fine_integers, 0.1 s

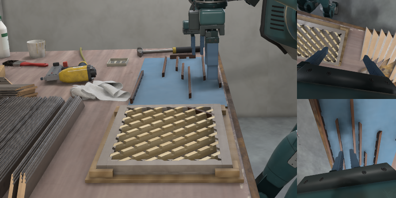R 333 -478 99, 1 0 -100, 99 10 1, 20. L 328 420 266, 0 -1 -100, 1 100 -1, 110. Base. Camera 380 1418 516, 8 -95 -30, -100 -7 -4
33326,-47787,9856,21004,23291,66,2006,32805,41970,26598,133,31387,-133,11000,0,0,0

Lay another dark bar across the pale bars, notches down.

33281,-53101,9756,21803,22543,63,2006,32797,41966,26609,133,31387,-122,11000,-1,20,0
